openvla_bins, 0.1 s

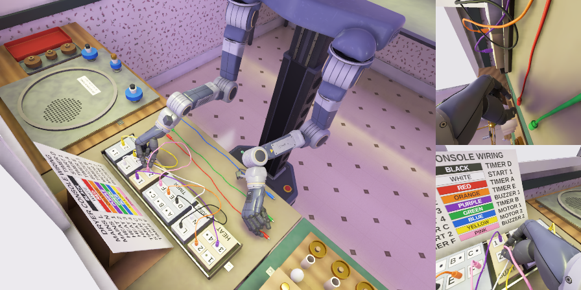R -247 66 997, -2 97 25, -100 -1 -6, 0, tips 15 37 125, 16 53 126, 7 44 69, -10 40 61, -21 40 55. L 151 276 930, 54 83 11, 69 -52 51, 10, tips 15 -29 124, 15 -65 125, 7 -43 74, -10 -40 66, -21 -39 59. Base. Camera 920, 7 -62 -78

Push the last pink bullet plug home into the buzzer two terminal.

127 128 129 128 128 128 1 128 128 128 128 128 128 128 128 127 128 128 128 128 128 127 128 128 128 128 128 128 27 128 128 128 128 128 128 128 128 128 128 128 128 128 128 128 128 128 128
